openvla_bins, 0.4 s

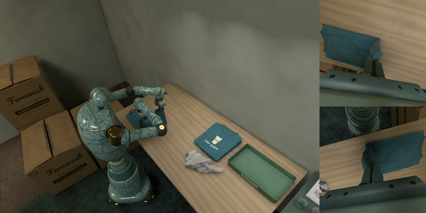R -154 110 1677, 6 66 75, -58 -59 56, 5. L 6 19 1744, 6 65 75, 58 59 -56, 6. Base. Camera 1428, -14 -73 -67

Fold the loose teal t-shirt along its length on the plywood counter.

113 98 123 125 130 127 14 113 98 124 125 130 127 15 128 128 128
